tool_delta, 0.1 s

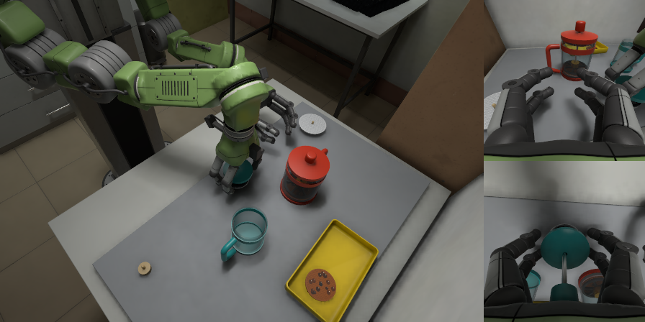R 8 557 367, 0 100 0, 64 0 77, 71, tips 18 -43 147, 18 43 146, -18 43 146, -18 -43 147. L 117 515 468, 53 24 -81, -84 0 -55, 36, tips 18 26 146, 18 -26 146, -18 -25 146, -18 26 146. Base. Camera 600, 3 81 59, 100 -4 0

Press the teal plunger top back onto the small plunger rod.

R500501509500500500501t500500500i500500500m500501500r500500500 L500500500t500499500i500501500m500500500r500500500 B500500500
